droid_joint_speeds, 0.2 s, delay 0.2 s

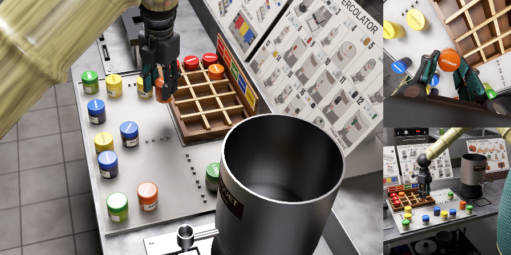R joints 127 4 40 98 -47 -49 38, 719 75 129, 0 0 -100, 36 -93 0, 43. Torso joints 600. Camera 232 -666 842, 45 56 -69, 80 -60 2

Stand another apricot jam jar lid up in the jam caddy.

[-0.30, -0.15, 0.07, -0.72, 0.08, -0.32, -0.30, 0.70, 0.003]
